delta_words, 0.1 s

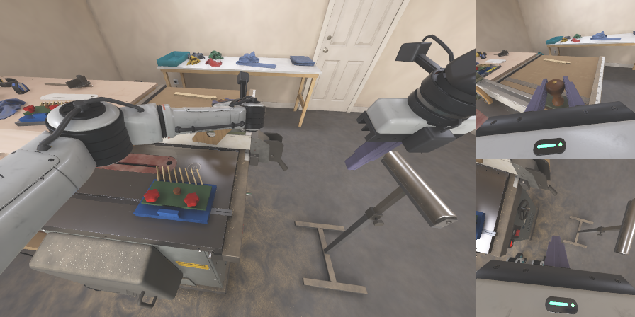R 262 257 253, 0 95 31, 100 0 0, 0. L -63 267 582, -38 27 88, 92 0 39, 40. Base. Head 0 44. Camera 1373, 0 69 72, 100 0 0

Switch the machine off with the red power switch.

R right 2 down 1 tipaway 0 L right 6 cw 2 close 10 E500500
